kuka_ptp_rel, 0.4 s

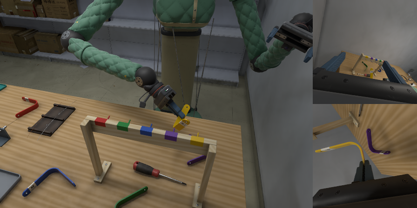R joints 42 42 -65 107 51 -31 -73, 771 -34 142, 49 70 -52, -47 -29 -83, 3. L joints 13 24 4 125 -123 52 0, 764 272 423, 83 -56 -7, -52 -81 29, 110. Torso joints 813. Camera 1383 -96 673, -79 -4 -61, -5 100 0

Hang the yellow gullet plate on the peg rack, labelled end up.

R: PTP_REL {A1 3.25, A2 -1.71, A3 -4.97, A4 -5.20, A5 10.43, A6 14.24, A7 -10.35}
R: GRIP(0.0)
L: PTP_REL {A1 -0.02, A2 0.00, A3 0.02, A4 0.06, A5 -0.01, A6 0.01, A7 0.02}
